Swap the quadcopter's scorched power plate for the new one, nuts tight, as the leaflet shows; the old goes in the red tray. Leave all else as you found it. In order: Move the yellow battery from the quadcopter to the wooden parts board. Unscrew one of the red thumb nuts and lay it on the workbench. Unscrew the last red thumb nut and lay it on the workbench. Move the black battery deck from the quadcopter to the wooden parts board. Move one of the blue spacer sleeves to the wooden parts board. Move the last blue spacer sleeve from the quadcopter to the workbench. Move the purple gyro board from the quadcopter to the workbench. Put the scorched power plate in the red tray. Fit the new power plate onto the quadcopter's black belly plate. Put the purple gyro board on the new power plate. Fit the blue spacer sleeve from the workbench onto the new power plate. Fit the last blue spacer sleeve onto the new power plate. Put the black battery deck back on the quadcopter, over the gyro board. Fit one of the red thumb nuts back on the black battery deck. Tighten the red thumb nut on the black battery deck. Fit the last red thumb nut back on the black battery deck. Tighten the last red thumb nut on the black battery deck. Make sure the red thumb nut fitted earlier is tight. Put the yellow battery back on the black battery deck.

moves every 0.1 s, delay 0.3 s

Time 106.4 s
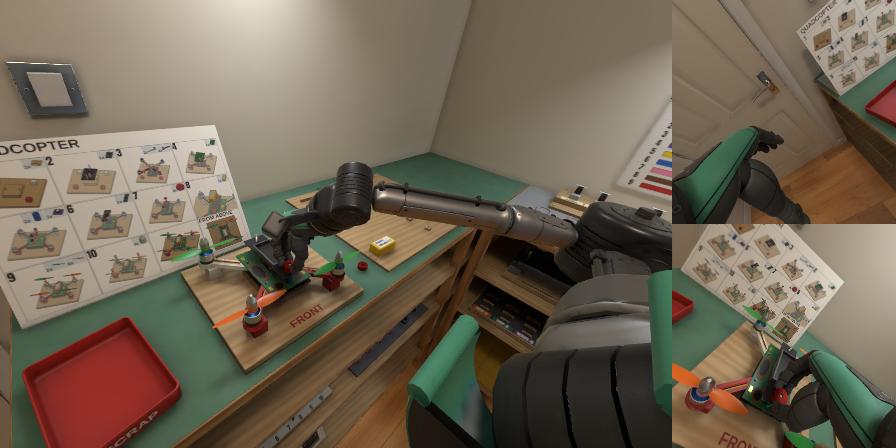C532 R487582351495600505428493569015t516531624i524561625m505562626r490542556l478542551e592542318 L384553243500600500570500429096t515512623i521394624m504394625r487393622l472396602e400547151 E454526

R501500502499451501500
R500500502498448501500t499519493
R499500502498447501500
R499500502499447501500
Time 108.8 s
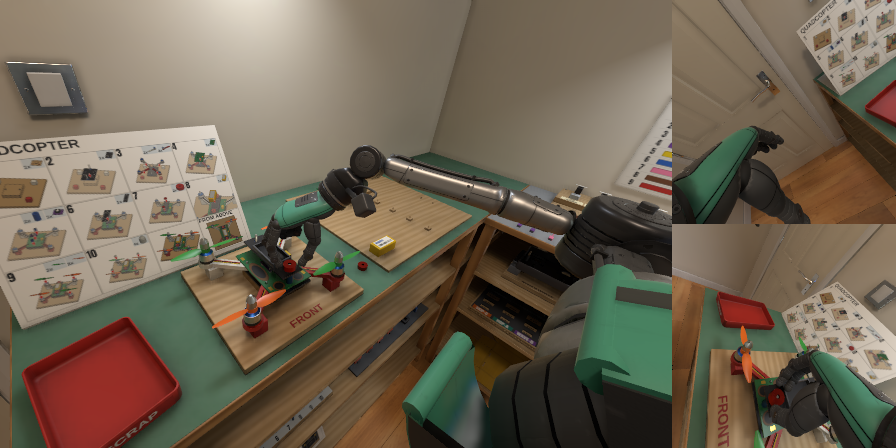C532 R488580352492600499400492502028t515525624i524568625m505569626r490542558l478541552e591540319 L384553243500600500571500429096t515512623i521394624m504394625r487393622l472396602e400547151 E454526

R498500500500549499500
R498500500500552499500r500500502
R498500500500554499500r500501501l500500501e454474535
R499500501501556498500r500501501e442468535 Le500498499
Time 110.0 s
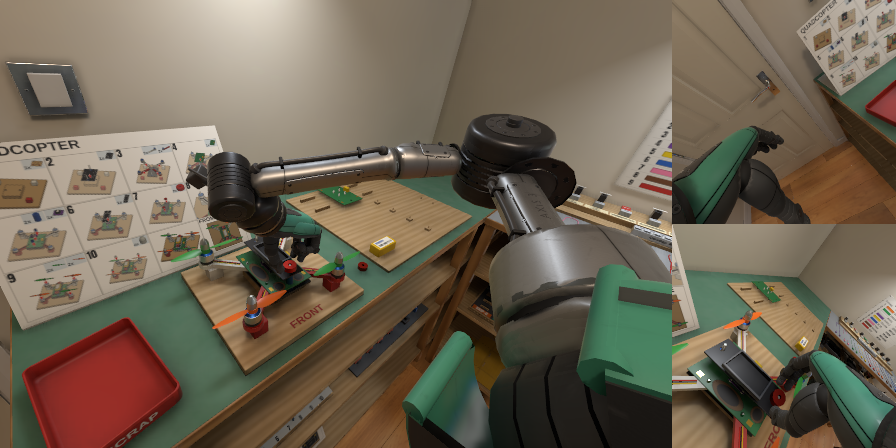C532 R487581352504600506566493575030t515524624i524569625m507570626r490540566l479539559e551520336 L383554243499600500571500429096t515512623i521394624m504394625r487393622l472396602e400546150 E454526

hold
R501499500
hold
Rt500502500i500498500m500497500
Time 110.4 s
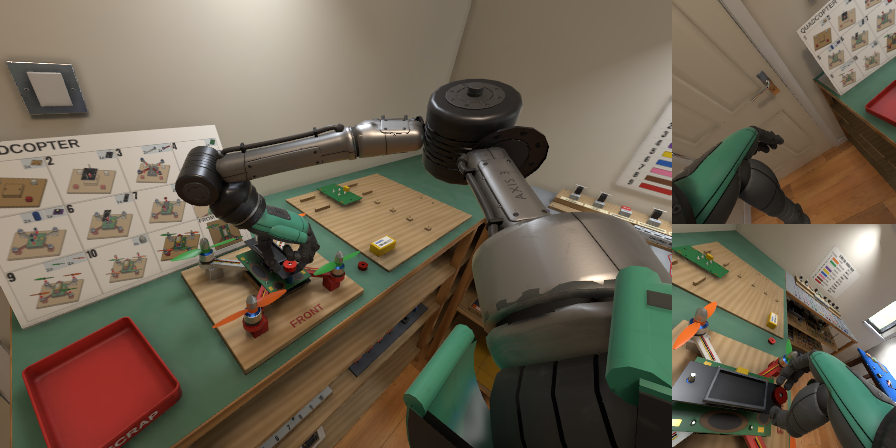C532 R487582352508600504591492541030t515524624i524569625m507570626r490540566l479539559e540515335 L384553243500600500571500429096t515512623i521394624m504394625r487393622l472396602e400547151 E454526

Rt500508500i500495500m500494500
Rt500509500
Rt500504500i500495500m500494500
Rt500498500i500495500m500498500
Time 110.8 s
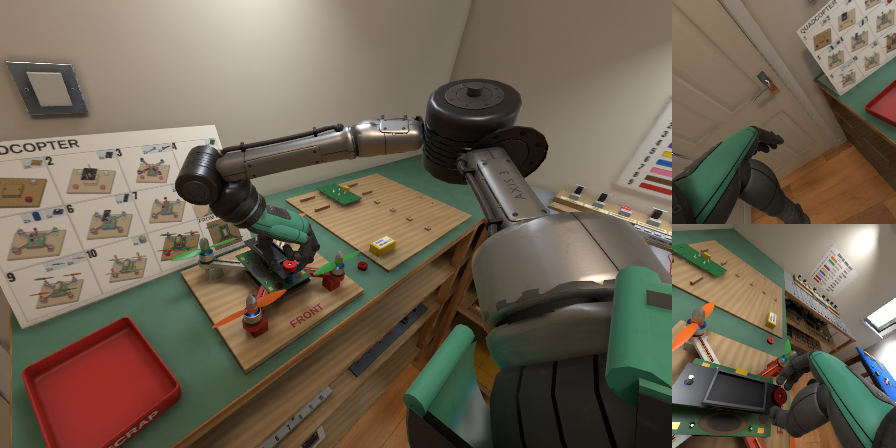C532 R487581352508600503591492540029t515524624i524569625m507569626r490540566l479539559e540515335 L384553243500600500571500429096t515512623i521394624m504394625r487393622l472396602e400547151 E454526

Rt500504499i499498500m500497499
Rt501513496i499496498m499494497r500500498l500500498
Rt502521493i498493497m499491495r500500497
Rt501519494m499492496l501500497
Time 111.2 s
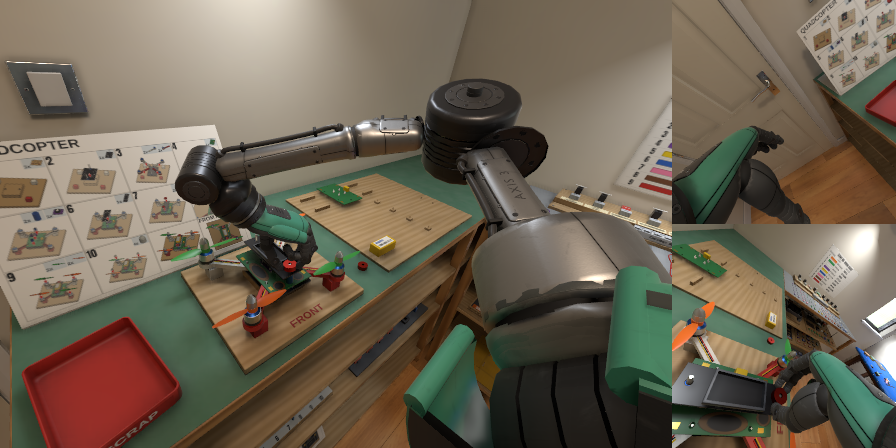C532 R487581352508600503591491540020t515528624i524563626m507564626r490540566l479539559e540515335 L384553243500600500571500429096t515512623i521394624m504394625r487393622l472396602e400547151 E454526

R501499499500494500500t500514496i499495498m500493497r500500497
R501499499500486500500t500513496r500500497l501501498
R501499499500476500500t500514496i500494498l500500498
R501499499500466501500t500513496r500500497l500500498e524498498
R502499499500457501500l500500498
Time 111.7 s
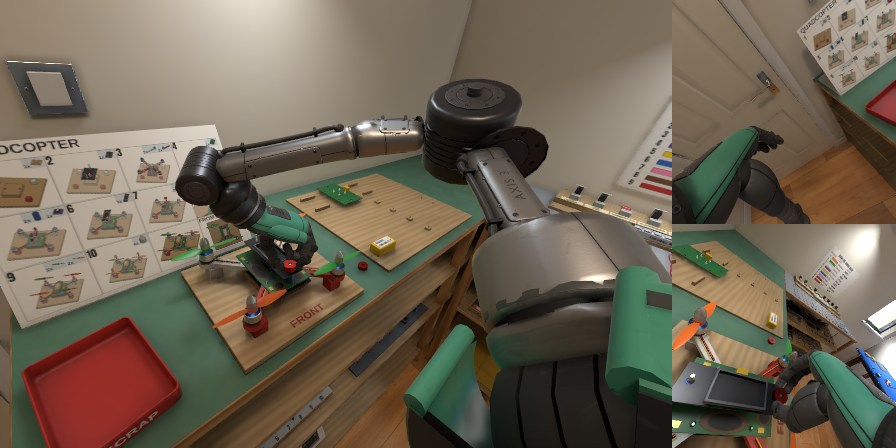C532 R487582352508600504590492543016t516531624i523563625m506563625r490540563l479539557e541515335 L384553243500600500571500429096t515512623i521394624m504394625r487393622l472396602e400547151 E454526

R502499500500450501500t500515495m500492497r500501497l500501498
R501500499500447501500t500517494i498493498m500491496l500501498
R501500499500446501500t500520493i498492498m500490496r500501498l500501498e565543488
R502499500500447501500
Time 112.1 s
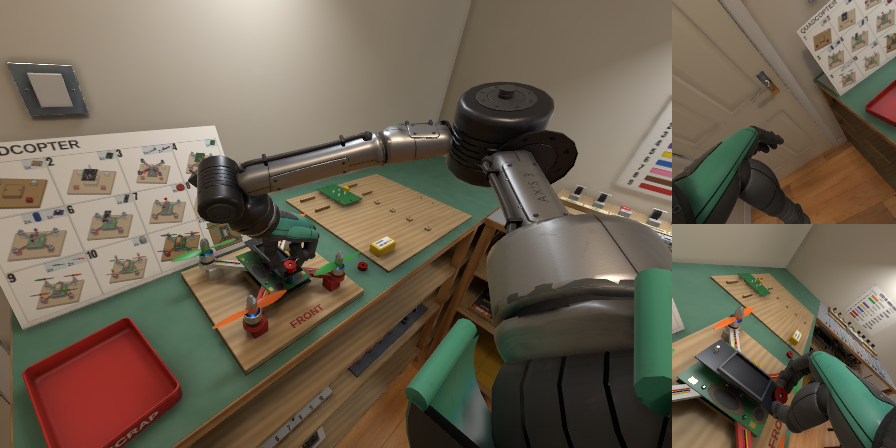C532 R487582352505600506560492579017t516531624i524563625m506563625r490540559l479540554e551515335 L383554243500600500571500429096t515512623i521394624m504394625r487393622l472396602e400547151 E454526

R503499501501447501500t501518494m499489496r499501499l500501499
R502500501501447501500r499501499
R502500501500447502500
R501500501499449502500
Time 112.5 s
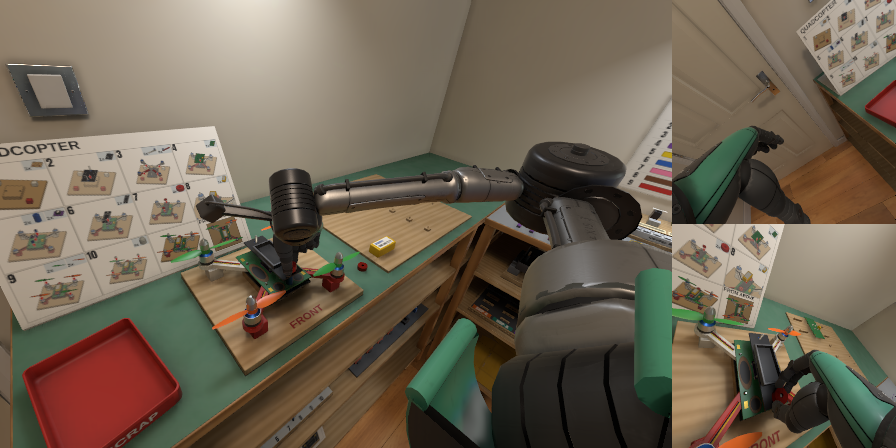C532 R487582351499600507487493599016t515532624i523562625m507563625r490541557l478541552e576529329 L383554243500600500570500429096t515512623i521394624m504394625r487393622l472396602e400547151 E454526

R501500502499452502500
R501500502499453501500
R500499502499453501500
R500500502499452502500
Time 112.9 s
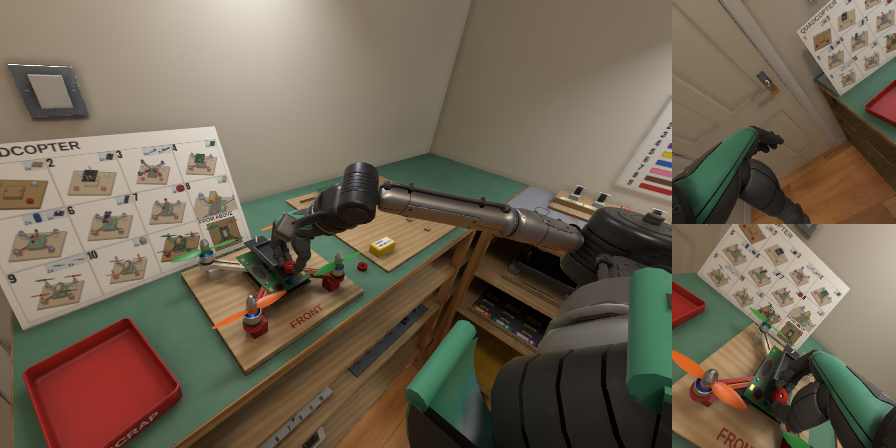C532 R487582351494600505422492562016t515532624i523562625m506563625r490542556l478542551e593542317 L383554243500600500571500429096t515512623i521394624m504394625r487393622l472396602e400547151 E454526

R499500502499450502500
R499500502499448501500
R498500502498446500500
R497499501498449500500
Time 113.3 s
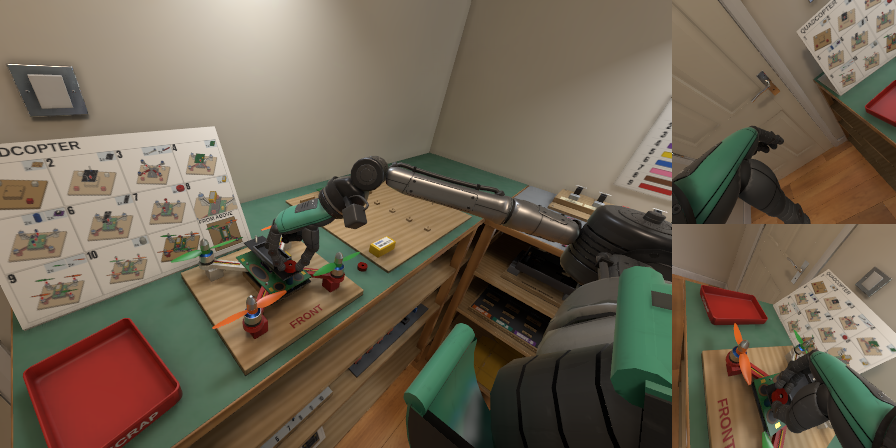C532 R488582352492600500400492498016t516532624i523562625m506563625r490542556l478542551e591541319 L383554243500600500571500429096t515512623i521394624m504394625r487393622l472396602e400547151 E454526

R497499501498455501500e454482523
R498500500499464501500
R498499500499474500500t498519493m500491496r500501499
R498499499499484499500
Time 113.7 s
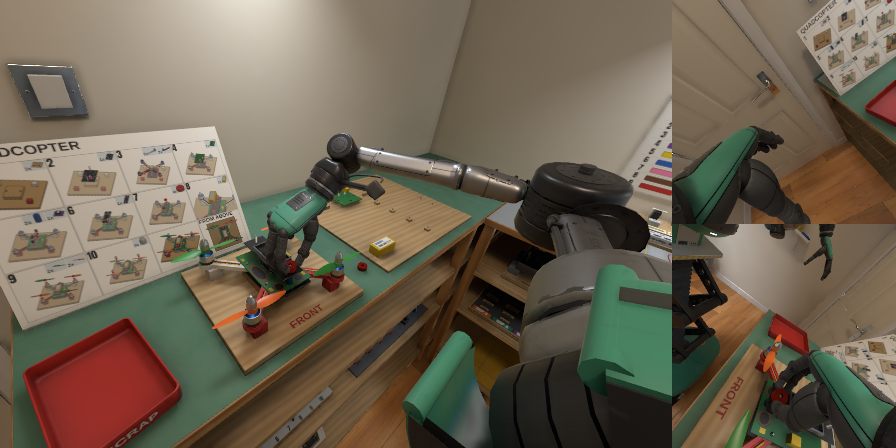C532 R488582352494600495429492430016t516531624i523562625m506563625r490542556l478542551e575532330 L383554243500600500571500429096t515512623i521394624m504394625r487393622l472396602e400547151 E454526

hold
R498500499499498500500
hold
hold
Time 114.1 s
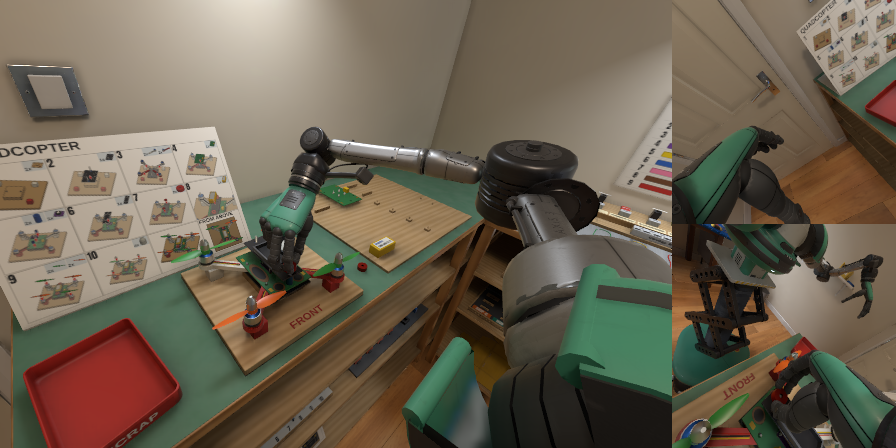C532 R487582352496600492462491408016t516531624i523562625m506563625r490543556l478542551e563528335 L383554243500600500571500429096t515512623i521394624m504394625r487393622l472396602e400547151 E454526

R498496499500508499500t499511497i500496499m500495498
R499493499500518499500t500501500i500499500m500499500
R499494499500534500500t500499500i500501500m500501500
R500496499500548500500t501499500i499502500m500501500
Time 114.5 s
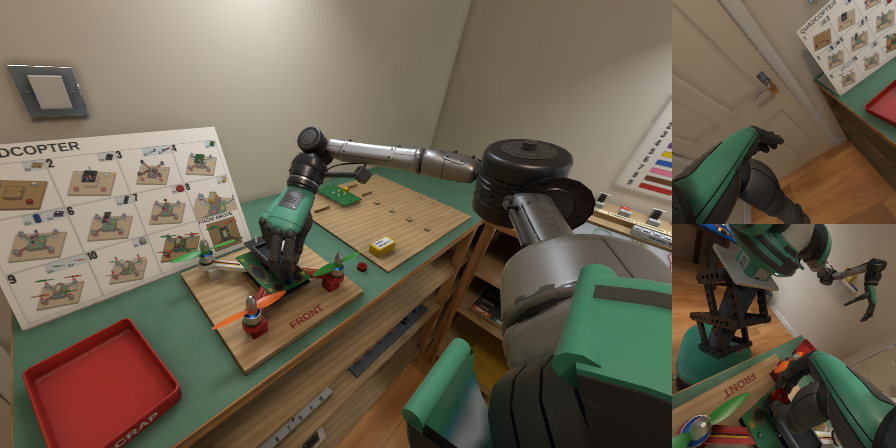C532 R487582352496600492464491407016t516532624i523562625m506563625r490543556l478542551e562528335 L383554243500600500571500429096t515512623i521394624m504394625r487393622l472396602e400547151 E454526

R502498498499555500500t500498500i500503500m500503500
R502499498499556500500t500497500i500504500m500503500
R501499499499554500500t500496500i500504500m500504500e537523471
R500499499500552500500r500499504l501498502
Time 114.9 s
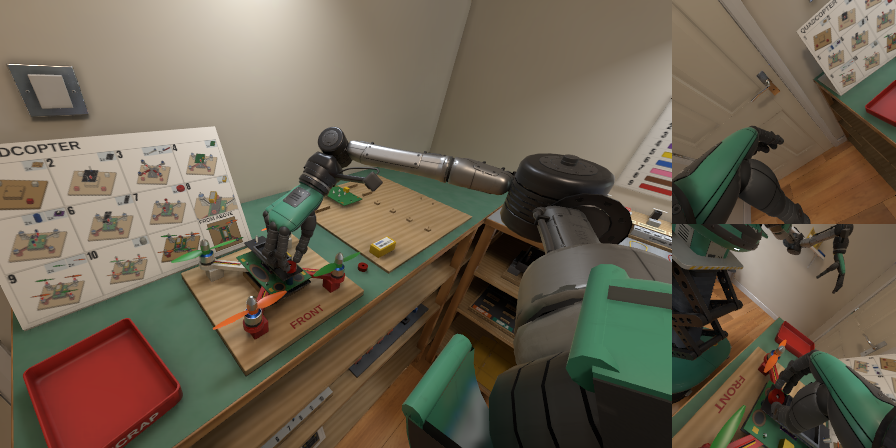C532 R487581352494600495427492432018t515530624i523563625m506564625r490543556l478542551e576532330 L383554243500600500571500429096t515512623i521394624m504394625r487393622l472396602e400547151 E454526

R499500499500549500500t500498500i500502500l501498503e517517481
R499500498500548500500i500502500m500501500r500498507l501498506
R499499499500547500500t500499500
R500500499500548499500r500500503l500499503
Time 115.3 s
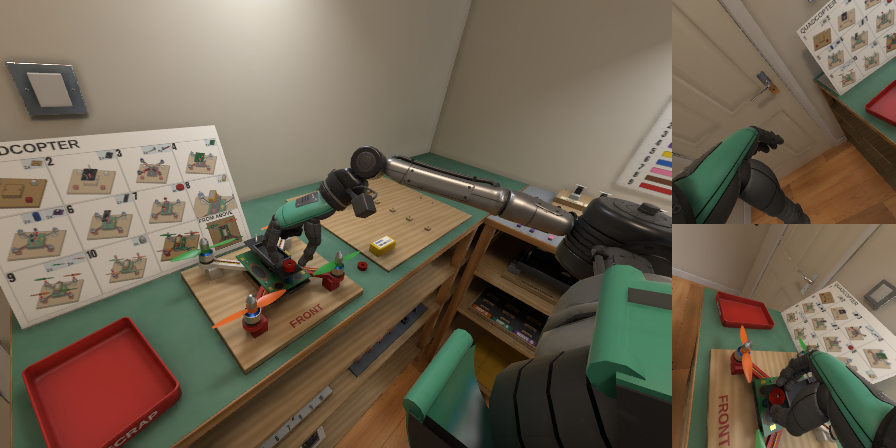C532 R488580352492600500400492503027t515526624i523567625m506568625r490542556l478541551e592540318 L384553243500600500571500429096t515512623i521394624m504394625r487393622l472396602e400547151 E454526

R499500500500549499500r500500502l500500502
R498500500501552499500r500500502l500500502
R498500500501555499500e452469536
R498500500500557499500r500500502e440464534
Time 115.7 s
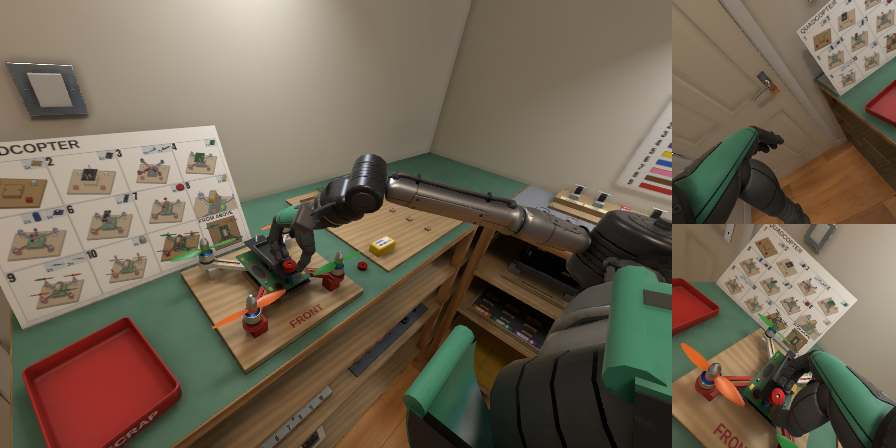C532 R487580351493600504425492566029t515525624i523569625m506569626r490541563l479539557e593541317 L383553243500600500571500429096t515512623i521394624m504394625r487393622l472396602e400547151 E454526

R499500501500557498500
R499501501500557497500e432472522
R499501500500556497500
R499499501500556497500e442476506
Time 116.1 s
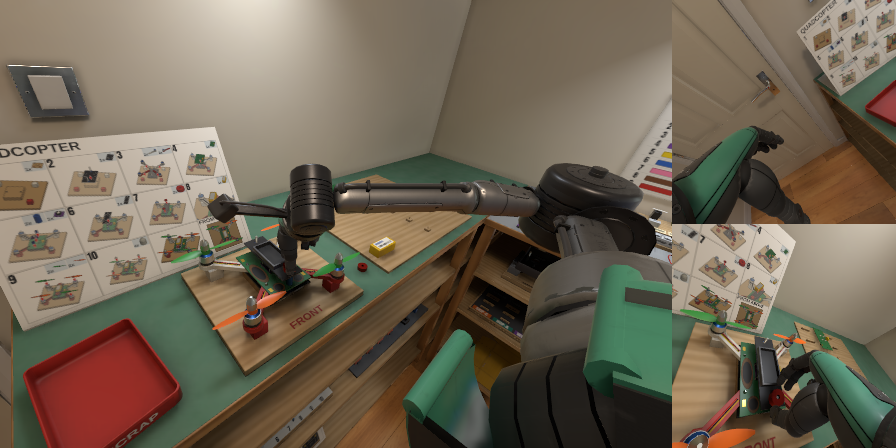C532 R487581352497600507493492599029t515525624i523569625m506569626r490541565l479539559e576531330 L383554243499600500571500429096t515512623i521394624m504394625r487393622l472396602e400547151 E454526

R499500500500553498500e451474500
R499501500500540498500e465479497
R500504500500525498500
R500503500500512499500
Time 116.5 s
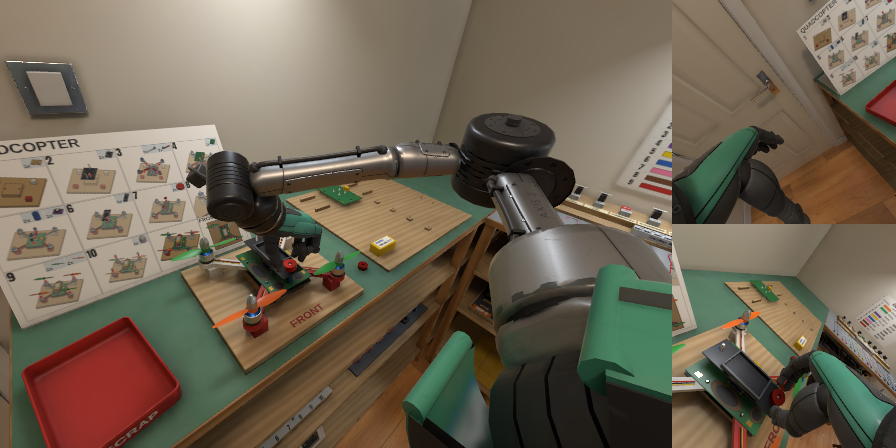C532 R487580351505600506567493574029t515525624i523569625m506569626r490541566l479539559e551520336 L384553243500600500571500429096t515512623i521394624m504394625r487393622l472396602e400547151 E454526

hold
R501500500
hold
hold
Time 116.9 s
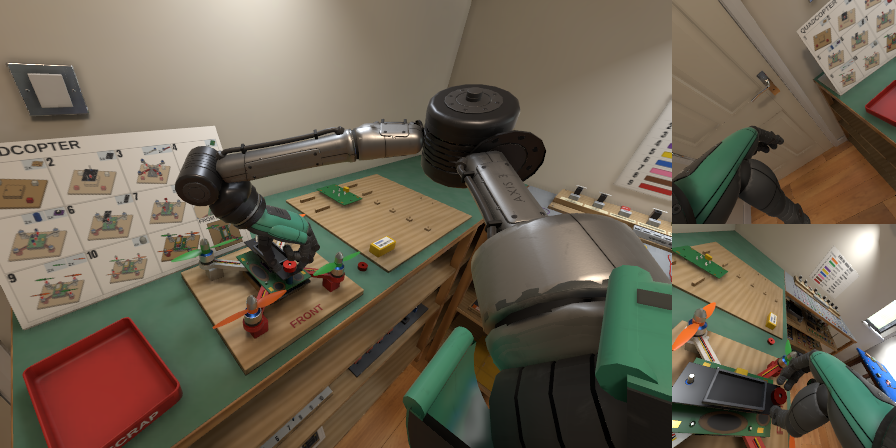C532 R487582352508600504591491540029t515525624i523569625m506569626r490541566l479539559e541516336 L384554243500600500571500429096t515512623i521394624m504394625r487393622l472396602e400547151 E454526

Rm500499500
R500500500t500505501i500495501m500495500
Rt500509501i500491501
Rt500504500i500495500m500494500
Ri500497499m500497499
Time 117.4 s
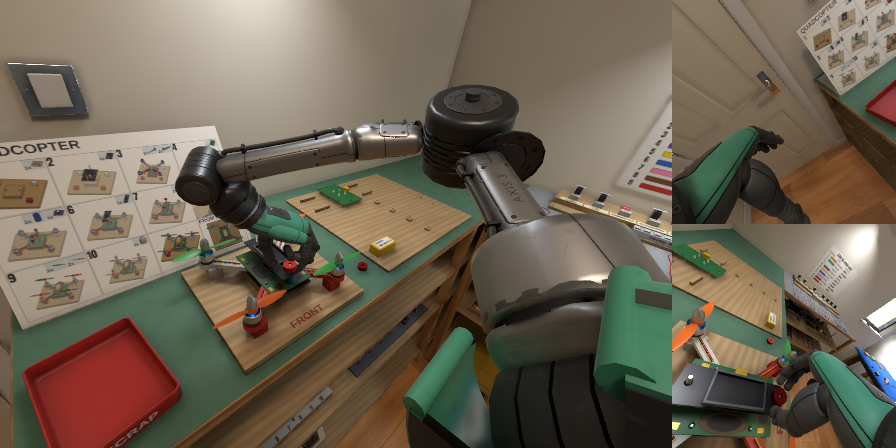C532 R487582352508600503591491540029t515525624i523569625m506569626r490541566l479539559e541516336 L383554243500600500571500429096t515512623i521394624m504394625r487393622l472396602e400547151 E454526

Rt500507497i500496498m500497498r500500499
Rt501516495i499492497m500494497r500500497l500500498
Rt501517495l501500497
Rt501515496i499493498r500500497
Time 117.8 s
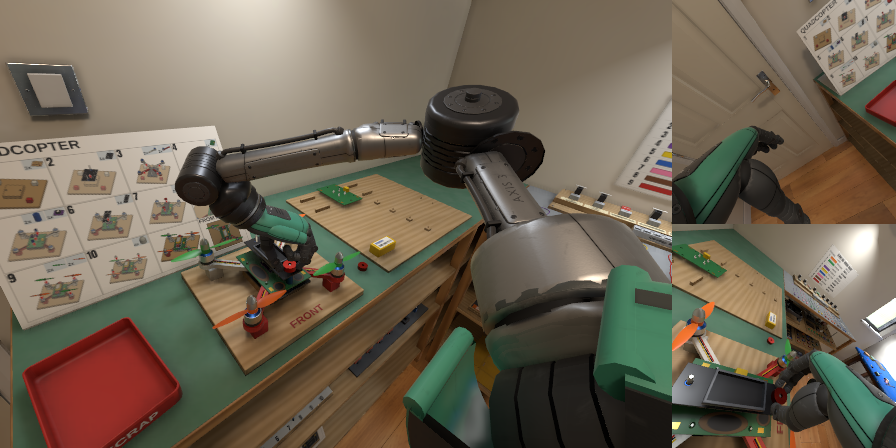C532 R487582352508600503591491540020t515529625i523563626m506564625r490541566l479539559e541516336 L383554243500600500571500429096t515512623i521394624m504394625r487393622l472396602e400547151 E454526

R500499500500496500500m499494498r500500497l501501497
R500499499500490500500t501515496r500500497
R501499499500480501500i499492498r500500497l500500498
R501499499500470501500t501515495m500493497r500500497l500500498e521497498
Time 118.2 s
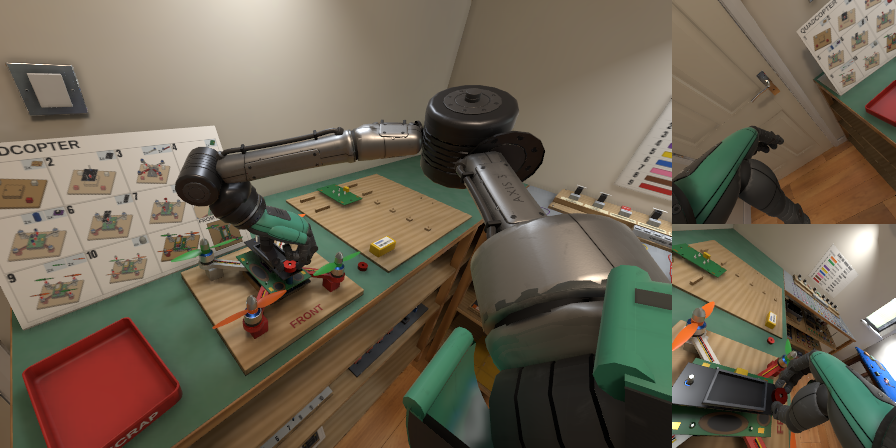C532 R487582352508600503591491541017t515531624i524562625m506563625r490541563l479539556e541516336 L384554243500600500571500429096t515512623i521394624m504394625r487393622l472396602e400547151 E454526

R502499500500460500500l500500498
R502500500500452500500t501518494i498491497m500492497r500501497l500501498
R501500499500448501500t501520493i498490497m500491496
R501500499500447502500l500501499e563532489
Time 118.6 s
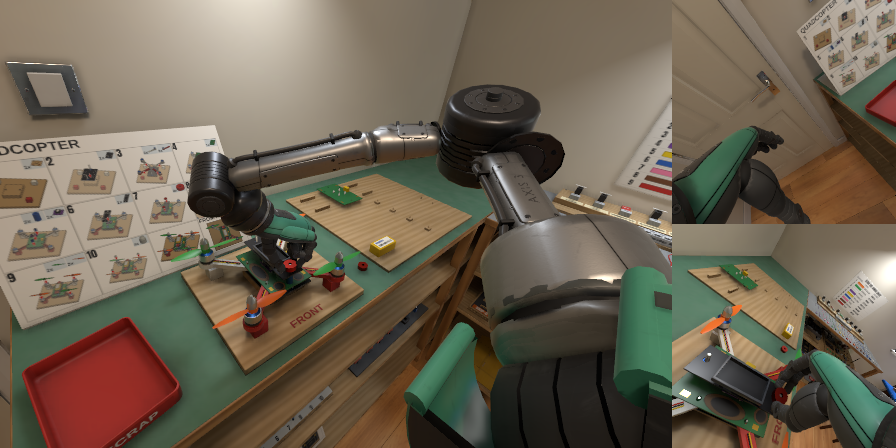C532 R487582352506600506572492569016t515531624i524562625m506563625r490540559l479540553e546515335 L384554243500600500571500429096t515512623i521394624m504394625r487393622l472396602e400547151 E454526

R502500500500447501500r500501499l500501499
R502499500500447501500t502520493
R502499500500447501500
R502500501500448502500r499501499
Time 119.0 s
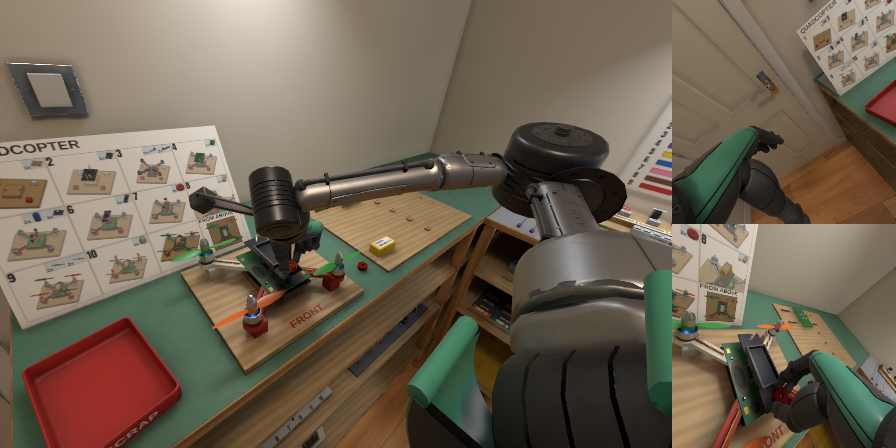C532 R487582351500600507505493600016t515531624i524562625m506563625r490541557l478541552e567523333 L383554243500600500570500429096t515512623i521394624m504394625r487393622l472396602e400547151 E454526

R502500501500449502500
R502500501500451502500
R501500502500453502500
R500500502499454502500
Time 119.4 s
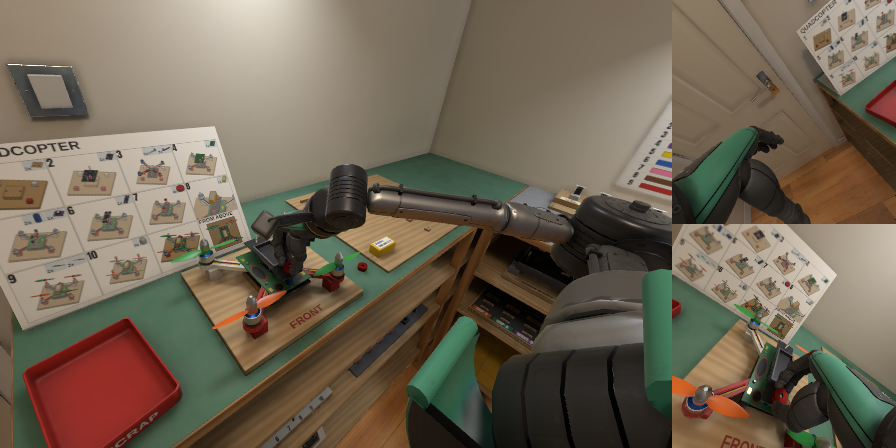C532 R487582351495600506434493575016t515531624i524562625m506563625r490542556l478542551e589539321 L383554243500600500571500429096t515512623i521394624m504394625r487393622l472396602e400547151 E454526

R500499502499454501500
R500500502499451501500
R499500502499448501500
R499500502499446501500
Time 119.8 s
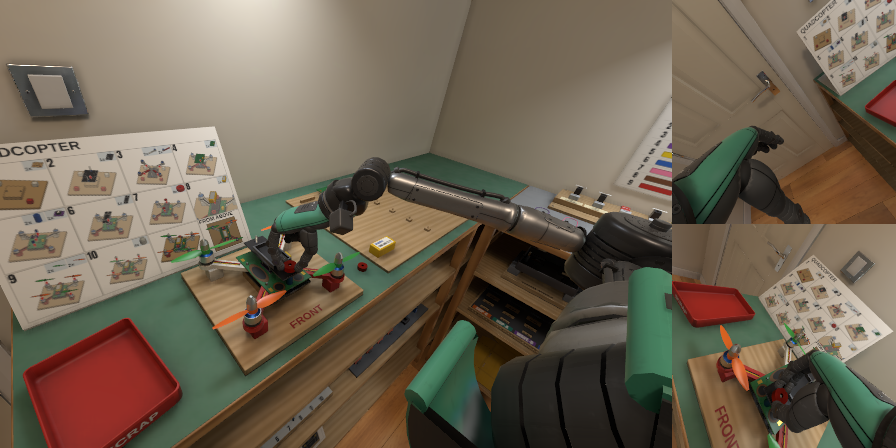C532 R487582352492600502402492516016t516532624i524562625m506563625r490543556l478542551e593543317 L383554243500600500571500429096t515512623i521394624m504394625r487393622l472396602e400547151 E454526

R498499502499447501500
R498499501498452501500
R498500500498459500500
R498500500499469500500t500519493
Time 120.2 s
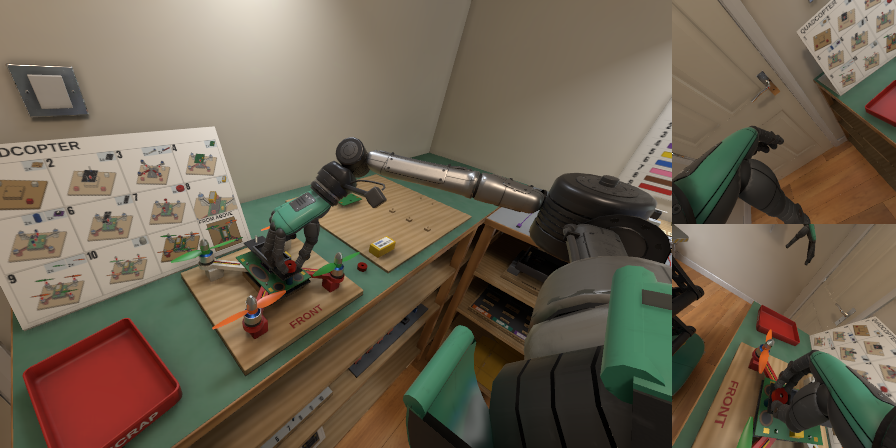C532 R488582352493600496418492444016t516532624i524562625m506563625r490543556l478542551e582535326 L383554243500600500571500429096t515512623i521394624m504394625r487393622l472396602e400547151 E454526

R498499499499479500500
R498499499499489500500
hold
hold
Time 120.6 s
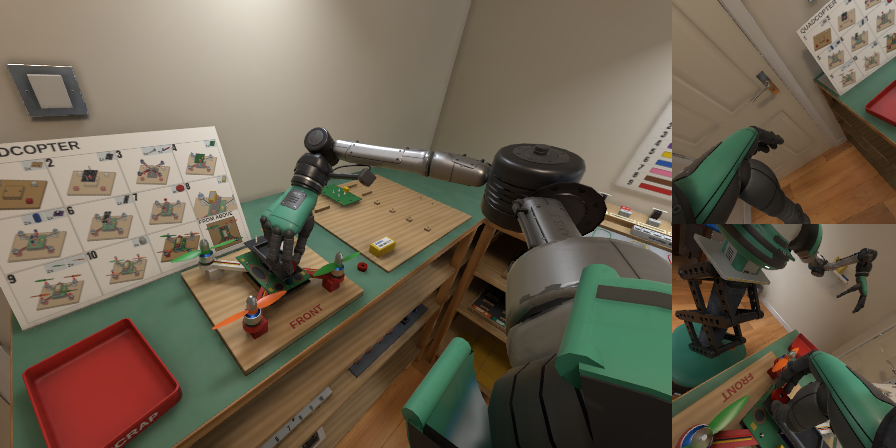C532 R487582352495600492458491410016t516532624i524562625m506563624r490543556l478542551e566529334 L383554243500600500571500429096t515512623i521394624m504394625r487393622l472396602e400547151 E454526

R499496499500508499500t499516495i499492497m500493497
R499493499500518499500t500506498i500497499m500497499
R499493499500533500500t501500500i500501500m500501500
R501496499500546500500t501499500i500502500
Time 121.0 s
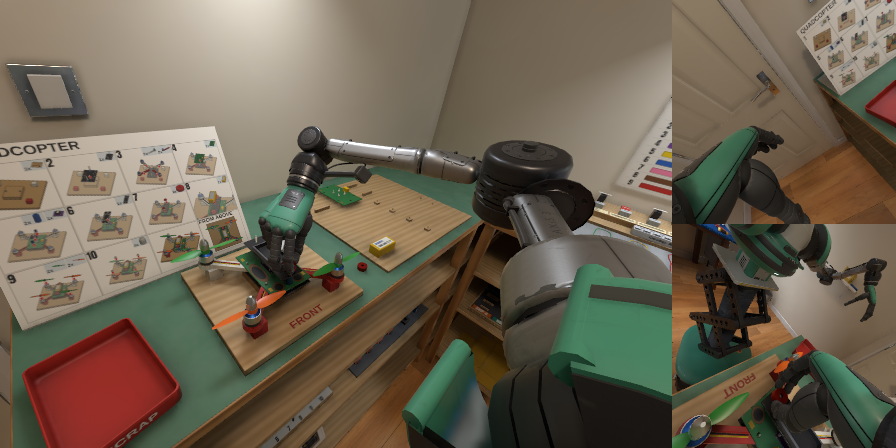C532 R487582352496600492463491408016t516531624i524562625m506563624r490543556l478542551e563529335 L383554243500600500571500429096t515512623i521394624m504394625r487393622l472396602e400547151 E454526

R502497499500552500500t501499500i499503500m500502500
R502499499499553500500t500498500i500503500m500503500
R500500499499553500500t500495500i500506500m500505500r500498502l500499501
R500500499500552500500r500498506l501498505e529520474
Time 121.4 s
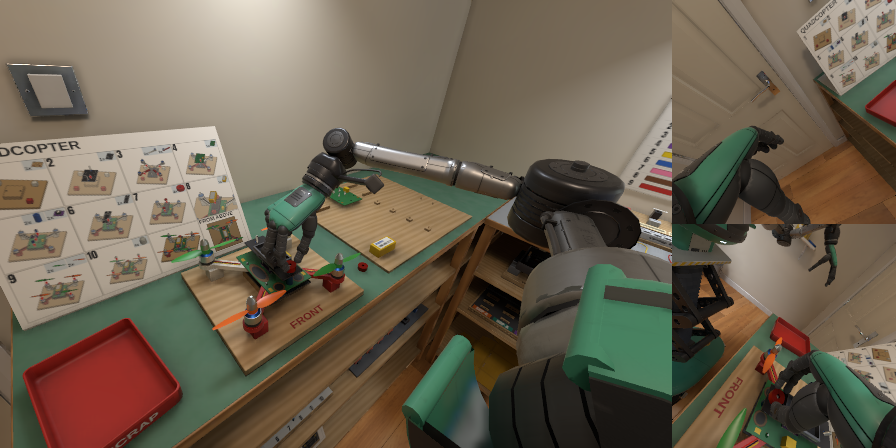C532 R487580352493600495421492439018t516530624i524563625m506564625r490543556l478542551e575532330 L383554243500600500571500429096t515512623i521394624m504394625r487393622l472396602e400547151 E454526

R500499498501550500500t499497500r500500505l500499504
R500499499501548500500r500500503l500499503
R499499499500547500500r500500502l500500502
R499501499500548499500r500500502
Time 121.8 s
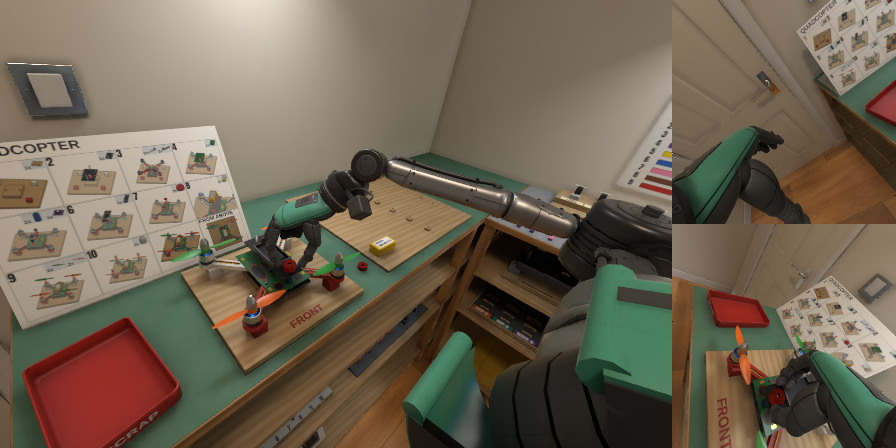C532 R488580352492600500401492510028t516525624i524568625m506569625r490541560l478540554e591539319 L384553243500600500571500429096t515512623i521394624m504394625r487393622l472396602e400546151 E454526

R499501500500550499500r500500502l501500502
R499500501501552499500r500500502
R499500500500553498500r500500502l500500502e455472534 Le500500501
R498501500500554498500r500500502l500500502
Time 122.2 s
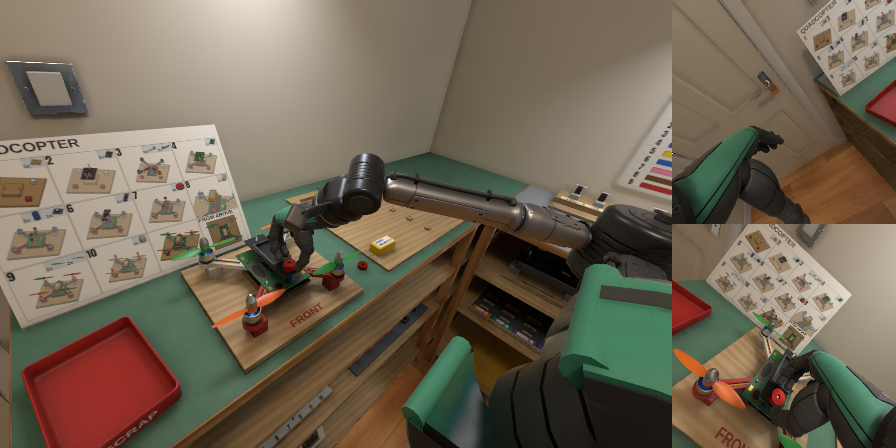C532 R487580351493600505430492571029t515525624i524569625m506569625r490541563l478540557e593540317 L384553243500600500571500429096t515512623i521394624m504394625r487393622l472396602e400547151 E454526

R500500502500546497500
R500503501497529498500r500499501
R501503501495516499500
R502505501494511499500
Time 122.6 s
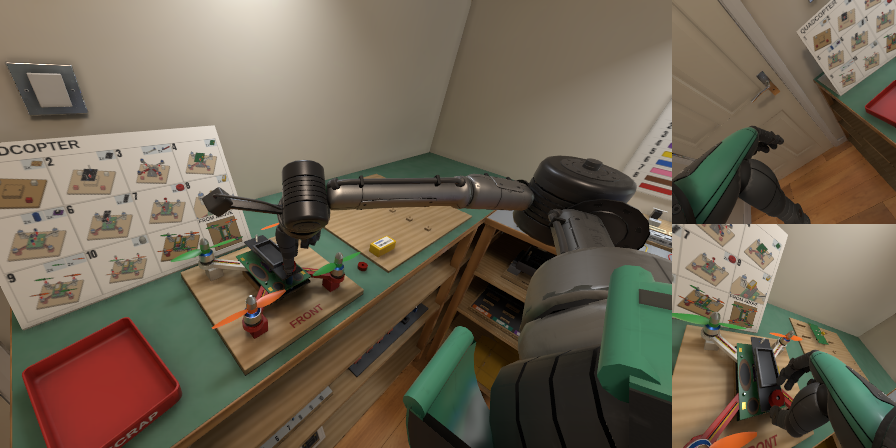C532 R487580351498600508498492600029t515525624i524569625m506569625r490541565l478540559e577531329 L384554243500600500571500429096t515512623i521394624m504394625r487393622l472396602e400547151 E454526

R501504501495508499500
hold
hold
R500501500500500500500
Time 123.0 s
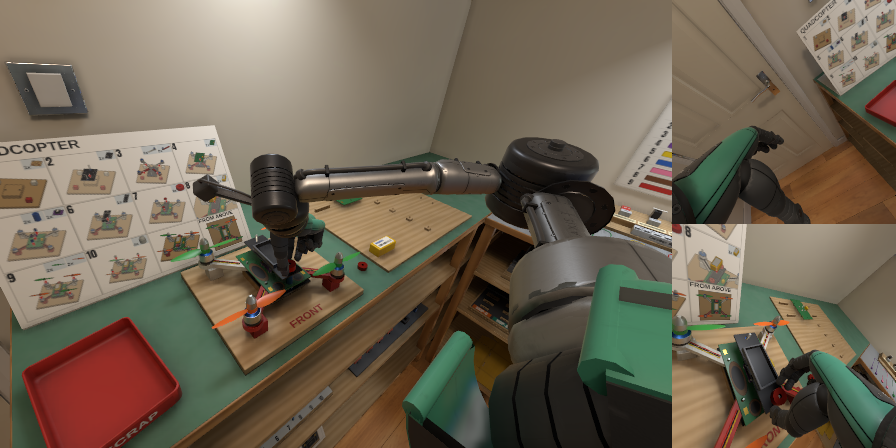C532 R487581352499600501523499597029t515525624i524569625m506569625r490540566l478540559e567527333 L384554243500600500571500429096t515512623i521394624m504394625r487393622l472396602e400547151 E454526

hold
Rm500500501
Rt500503500i500497500m500497500
Rt500508500i500492500m500492500
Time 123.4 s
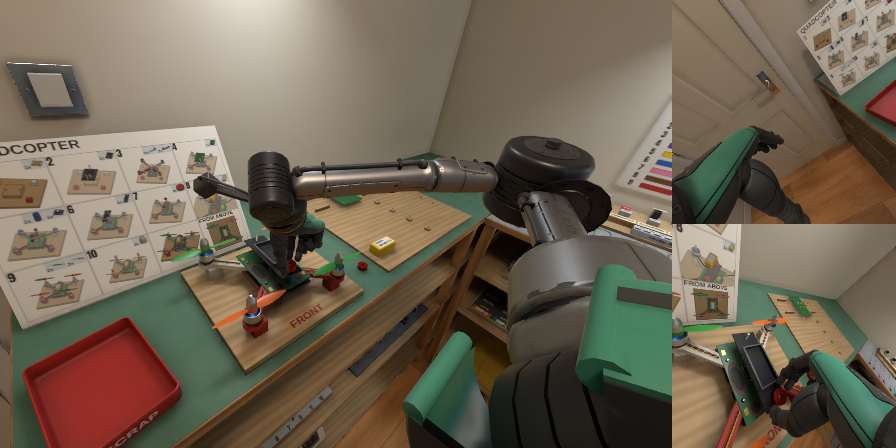C532 R487581352499600500525500597029t515525624i524569625m506569625r490540566l478540559e566527334 L384554243500600500571500429096t515512623i521394624m504394625r487393622l472396602e400547151 E454526

Rt500504500i500493500m500495500
Rt500501500i500495500m500496500
Rt500501500i499500500m500499500
Rt501509498i499497499m500496499r500500499l501500499
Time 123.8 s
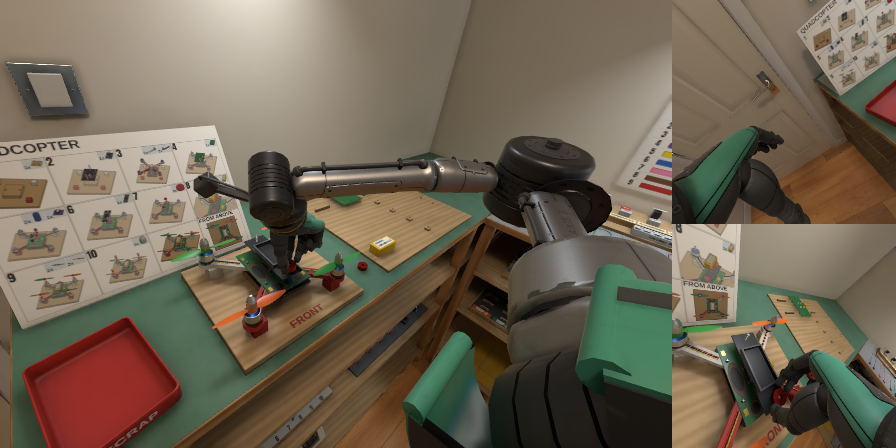C532 R487581352499600500525500597021t515528624i524565625m506564625r490540566l478540559e566527334 L384554243500600500571500429096t515512623i521394624m504394625r487393622l472396602e400547151 E454526

Rt502518495i499493498m500493497r500500497l501500497
Rt502521493i499491497m499491496
R501500500500498500500i499491497r500500497
R501501500500493500500t502520493i498490497m499491496r500500497l501500498
R501501500500485500500l501501498
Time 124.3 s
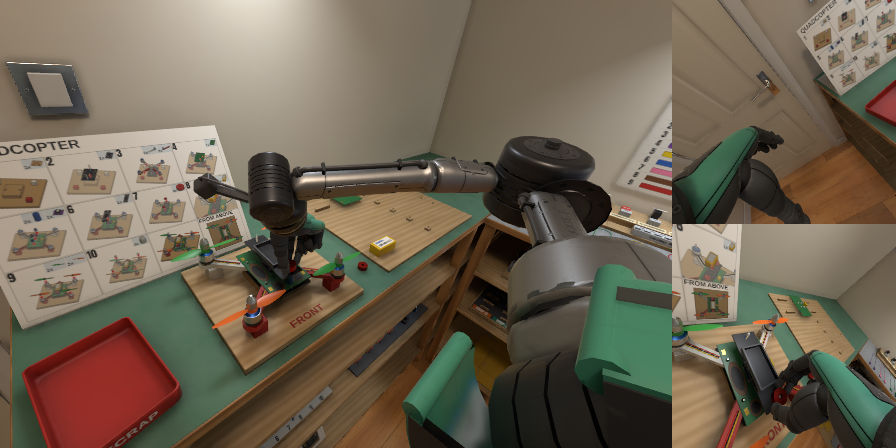C532 R487582352500600500524500597017t515530624i523563625m506562625r490540565l479540558e566527334 L384554243500600500571500429096t515512623i521394624m504394625r487393622l472396602e400547151 E454526

R501501500500475500500r500500497l500500498
R501500501500466501500i499489497r500501497l500500498
R501501501499457501500
R501501500500451501500t500519494m501492497r500501498l500501498
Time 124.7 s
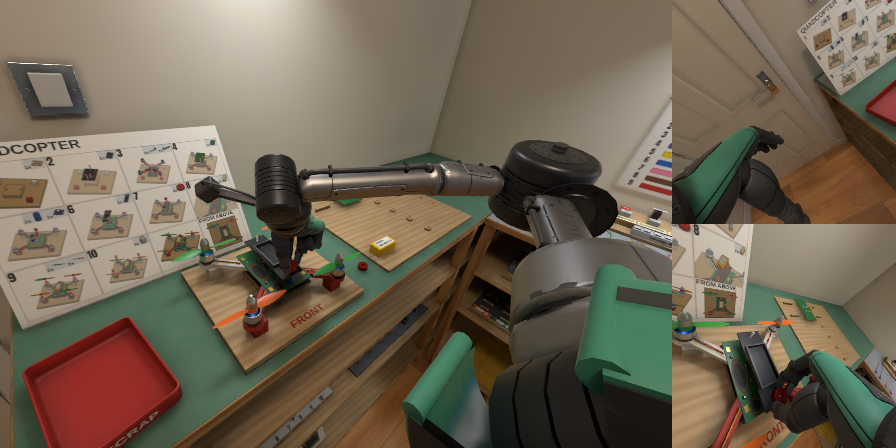C532 R487582352500600500514500599016t516531624i523563625m505561624r490540561l479540555e569528333 L384554243500600500571500429096t515512623i521394624m504394625r487393622l472396602e400547151 E454526

R501501500500448501500
R500501500500448501500
R500501500500449501500t499519494r500501499l500501499
R500501500500450501500
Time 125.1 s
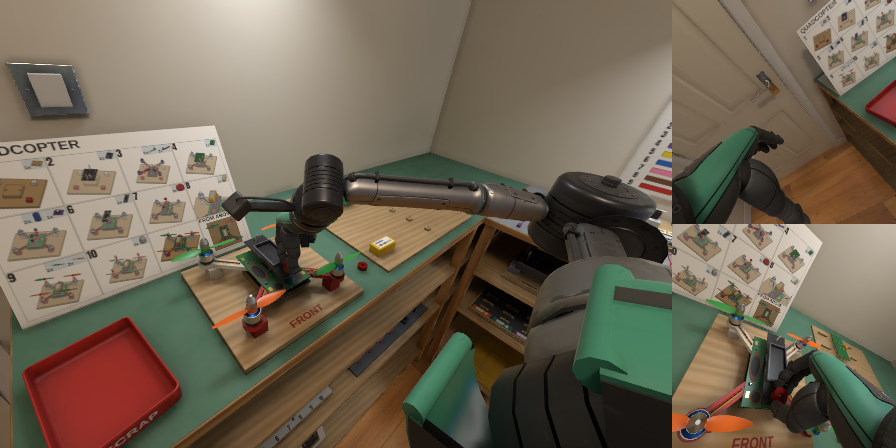C532 R487582352500600499456501590015t517531624i524562625m505561624r490541558l479540553e584536325 L384554243500600500570500429096t515512623i521394624m504394625r487393622l472396602e400547151 E454526

R500501500499449501500
R500501500499448501500r500501499l500500499
R500501500499448502500
R500501500499448501500e473485520
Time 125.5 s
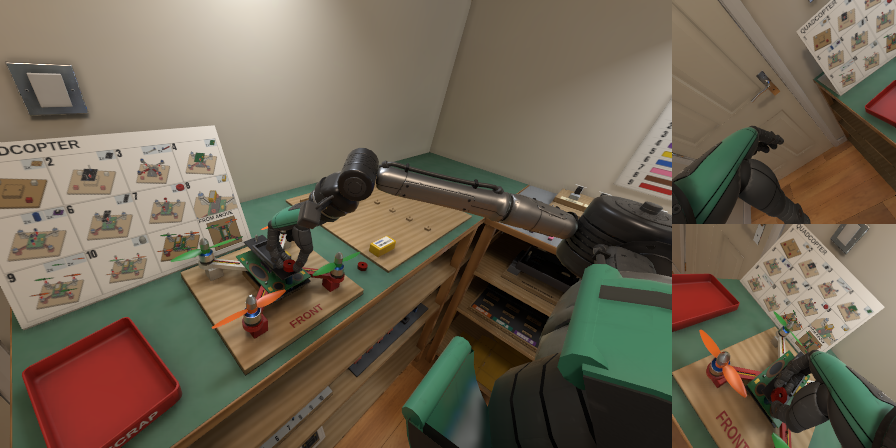C532 R487582352501600500407501537015t516531624i525562625m506562625r490542557l478542552e590539320 L384554243500600500571500429096t515512623i521394624m504394625r487393622l472396602e400547151 E454526

R500501500499448501500
R499501500499449501500e461481522 Le500497498
R499501499499455501500
R499500500500463500500
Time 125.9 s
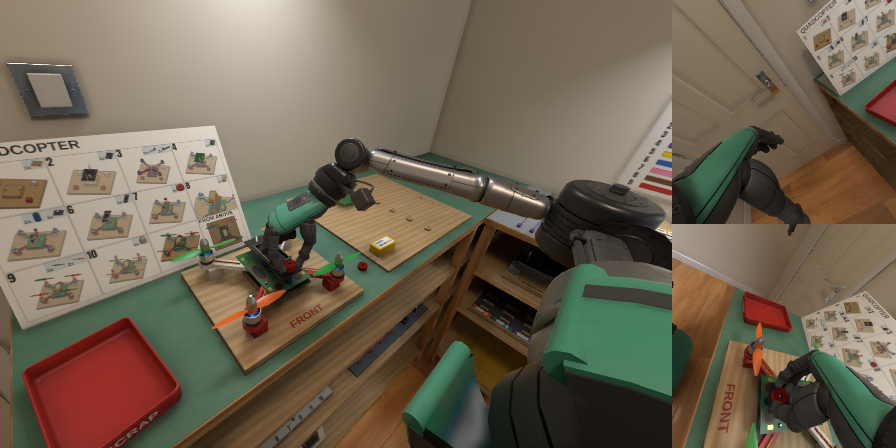C532 R487582352500600500407500463015t515532624i525562625m506562625r490543556l478542551e583536326 L383554243500600500571500429096t515512623i521394624m504394625r487393622l472396602e400547151 E454526

R499501500500473500500
R500500500500482499500
R500500499500490499500
R500499500
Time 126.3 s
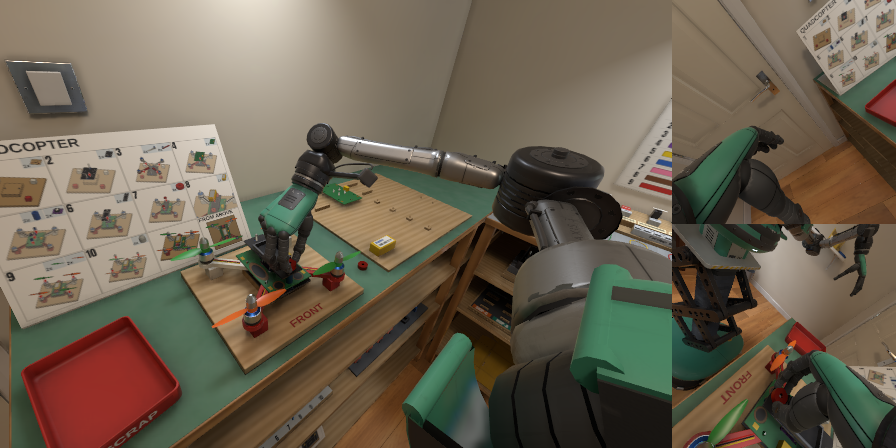C532 R487581352499600500448499414015t515531624i524562625m506562625r490543556l478542551e568529333 L384553243500600500570500429096t515512623i521394624m504394625r487393622l472396602e400546150 E454526

R500498500
R500497500
R500497499
R500497499
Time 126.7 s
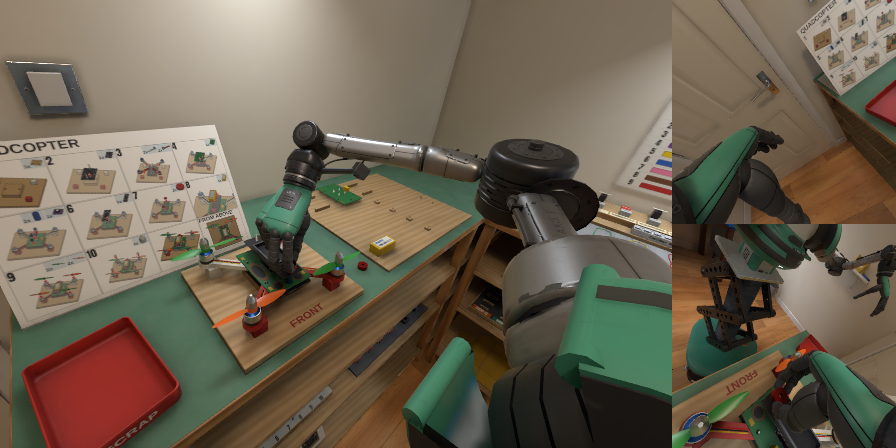C532 R487581352500600500464500407015t514531624i525562625m506562625r490543556l478542551e564528335 L384553243500600500570500429096t515512623i521394624m504394625r487393622l472396602e400546150 E454526

hold
hold
R500498500t503519493i497490496m500490496
R500491501500501500500
